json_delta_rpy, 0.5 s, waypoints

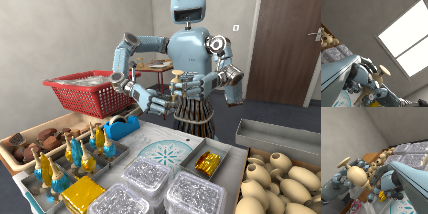R 608 159 237, -77 59 -25, 63 75 -20, 33, tips 16 64 127, 25 113 127, 7 114 128, -9 63 70, -21 61 63. L 602 179 303, 22 -98 -2, -97 -22 9, 39, tips 15 -62 128, 26 -116 128, 6 -119 128, -10 -64 57, -22 -63 50. Camera 1068 437 444, -75 -54 -39, -56 83 -7

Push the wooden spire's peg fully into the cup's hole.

{"right": {"position": {"x": 35.4, "y": -36.9, "z": 26.0}, "rotation": {"roll": 0.0, "pitch": 0.1, "yaw": 0.0}, "thumb": {"thumb_x": -0.1, "thumb_y": 0.0, "thumb_z": -0.1}, "middle": {"middle_x": 0.0, "middle_y": 0.9, "middle_z": -0.9}, "ring": {"ring_x": -0.1, "ring_y": -0.2, "ring_z": 0.9}, "little": {"little_x": 0.6, "little_y": 0.2, "little_z": -0.4}}, "left": {"position": {"x": 0.2, "y": 0.3, "z": -0.2}, "rotation": {"roll": 0.2, "pitch": 0.1, "yaw": 0.0}, "grip": 0.23, "thumb": {"thumb_x": 0.9, "thumb_y": -14.1, "thumb_z": -2.1}, "index": {"index_x": -0.9, "index_y": 12.2, "index_z": -1.6}, "middle": {"middle_x": -0.1, "middle_y": 12.6, "middle_z": -2.4}, "ring": {"ring_x": 0.4, "ring_y": 0.3, "ring_z": 0.7}, "little": {"little_x": 0.6, "little_y": 0.1, "little_z": -0.2}}}
